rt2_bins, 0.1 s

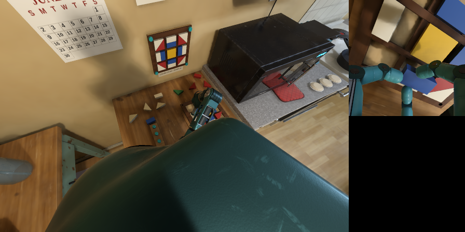R 246 -438 53, 0 0 -100, -92 38 0, 27, tips 0 -16 132, 21 12 137, -21 12 137. Base. Head -46 62. Camera 74 -46 742, 32 -33 -89, -72 -69 0

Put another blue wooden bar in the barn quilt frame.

0 128 128 127 127 126 129 234 128 128 128 128 128 128 128 128 128 128 128 128 128 128
